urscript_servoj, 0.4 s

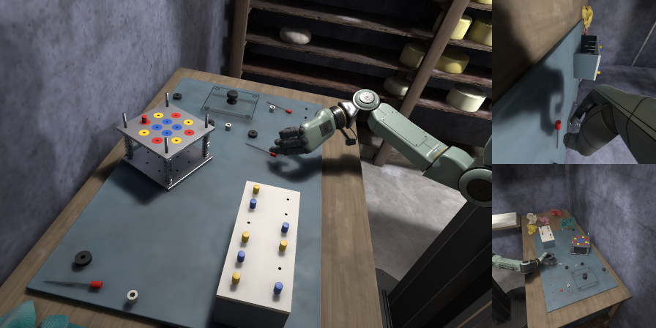R joints 38 -13 112 65 -74 -137, 517 -85 935, 84 -13 -53, 23 97 12, 11, tips 20 35 149, 21 78 150, 8 53 89, -14 48 80. Torso joints 732. Base. Camera 547 664 1493, 5 -75 -66, -98 -17 12
servoj([0.6659, -0.2255, 1.9541, 1.1400, -1.2871, -2.3973])
rq_move(230)
set_thumb([0.020, 0.035, 0.149])
set_index([0.021, 0.078, 0.150])
set_middle([0.008, 0.053, 0.089])
set_ring([-0.014, 0.048, 0.080])
set_torso([0.732])
set_base([0.000, 0.000, 0.0000])

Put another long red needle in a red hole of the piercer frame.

servoj([0.6623, -0.2314, 1.8753, 1.1593, -1.2423, -2.4723])
set_middle([0.008, 0.053, 0.088])
set_ring([-0.014, 0.048, 0.079])
set_base([0.000, 0.000, 0.0001])
